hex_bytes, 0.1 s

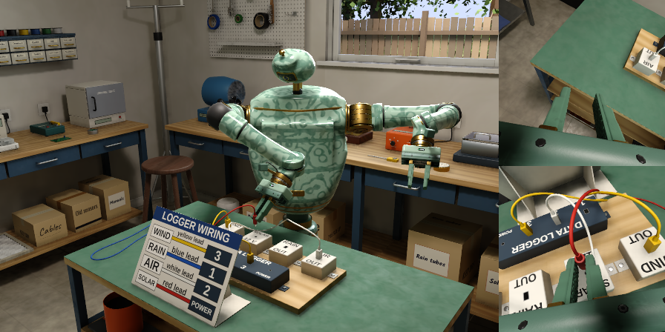R 8 599 1371, -57 66 -49, -64 1 77, 12. L 491 497 1352, -26 71 -65, -93 -1 37, 32. Base. Camera 1603, -1 30 95, 100 3 0

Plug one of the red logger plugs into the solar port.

7FB7FF8027FB8037FDFFF800800800800800800B5B800800800
